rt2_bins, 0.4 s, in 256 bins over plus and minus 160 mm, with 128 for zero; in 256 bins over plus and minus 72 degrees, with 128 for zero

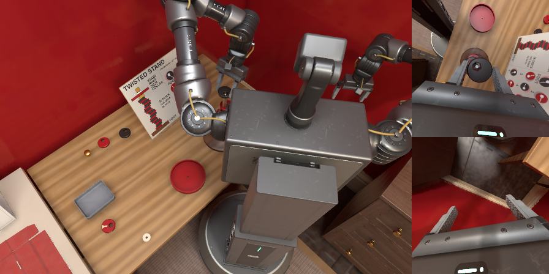R 505 -329 187, 0 0 -100, 0 100 0, 110. L 344 212 324, -35 19 -91, 48 88 0, 54. Base. Camera -400 162 1210, 50 9 -86, 16 -99 -1

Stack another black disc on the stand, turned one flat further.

0 128 128 128 128 128 128 0 128 128 122 128 128 128 152 128 128 128
